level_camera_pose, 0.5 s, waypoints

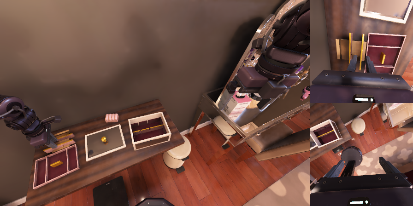R 265 282 245, 2 100 3, 100 -2 2, 110. L -487 603 264, 0 100 0, 44 0 -90, 26. Base. Head 0 47. Camera 1534, 1 75 66, 100 -2 0
R566571311502600503600498502110 L378651316500600500544500410026 B500500500 E500500

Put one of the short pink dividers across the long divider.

R566571311502600503600498501110 L378659316499600500544500410026
